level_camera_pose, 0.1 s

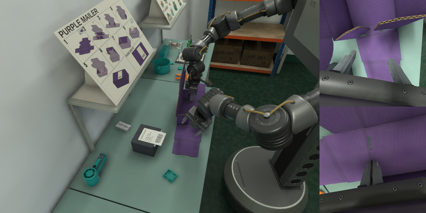R 146 819 948, -6 100 1, -19 0 -98, 2. L 110 775 678, -29 92 27, 70 40 -59, 79. Base. Camera 841, -4 68 73, 100 5 0
R537705487494600501481500402002 L527694420471592527570540441079 B500500500

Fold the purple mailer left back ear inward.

R537708486496600500483500402003 L529690419459580544542559431079
